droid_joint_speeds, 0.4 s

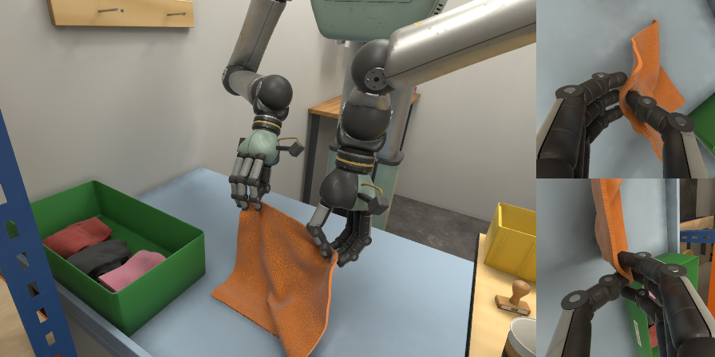R joints 1 26 -48 119 8 -72 49, 458 -59 172, 54 15 -83, 84 -9 53, 0, tips 0 -4 142, 23 0 144, 0 11 148, -23 -1 144. L joints 79 30 -114 107 -60 -32 -62, 474 131 152, 25 1 -97, 68 -71 17, 4, tips 0 9 143, 23 -8 145, 0 -12 146, -23 -8 145. Torso joints 939. Base. Camera 922 271 506, -76 -47 -44, -55 83 5

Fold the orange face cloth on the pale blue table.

[-0.02, 0.13, -0.32, -0.02, 0.36, 0.06, -0.01, 1.00, 0.000, 0.000, 0.000, 0.000, 0.000, 0.000, 0.000, 0.000, 0.000, 0.000, 0.000, 0.000, -0.14, 0.00, -0.07, 0.04, 0.08, -0.09, 0.01, 1.00, 0.000, 0.000, 0.000, 0.000, 0.000, 0.000, 0.000, 0.000, 0.000, 0.000, 0.000, 0.000, -0.001, 0.000, 0.000, 0.000]
